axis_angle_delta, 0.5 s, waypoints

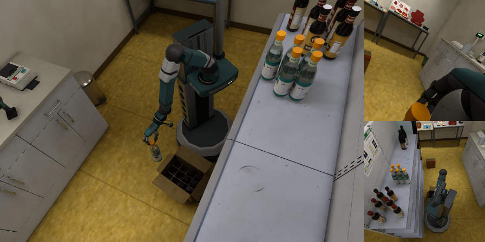R 186 -523 839, 21 -24 -95, -3 -97 24, 25, tips 16 27 124, 22 68 125, 4 65 125. Base. Camera 900 -599 2104, -49 21 -85, 53 84 -10

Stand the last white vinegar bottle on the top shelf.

position: 0.0 0.0 6.3; rotation: -0.92 -0.37 -0.14 0.2; gripper: 1.0; thumb: 0.4 3.2 -1.2; index: -0.2 -2.3 -0.8; middle: 0.1 -0.8 -0.3
base: 0.0 0.0 0.0
